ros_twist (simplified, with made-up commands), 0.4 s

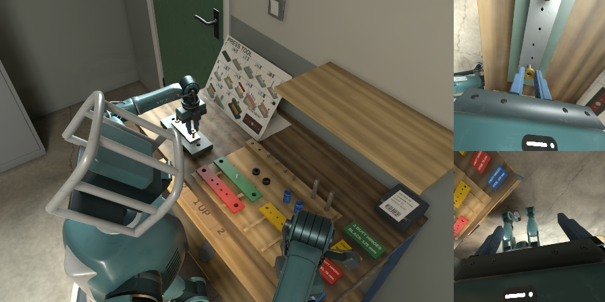R 375 -181 337, 0 0 -100, 0 -100 0, 110. L 214 611 85, 0 0 -100, 88 47 0, 21. Base. Camera 194 -481 1055, 10 70 -71, 99 -14 0

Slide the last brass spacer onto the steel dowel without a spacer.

right_twist: {linear: {x: 0.000, y: 0.000, z: 0.000}, angular: {x: 0.00, y: 0.00, z: 0.00}}
right_gripper: {position: 0.110}
left_twist: {linear: {x: -0.002, y: 0.000, z: -0.034}, angular: {x: 0.00, y: 0.00, z: 0.00}}
left_gripper: {position: 0.010}
cmd_vel: {linear: {x: 0.000, y: 0.000}, angular: {z: 0.000}}
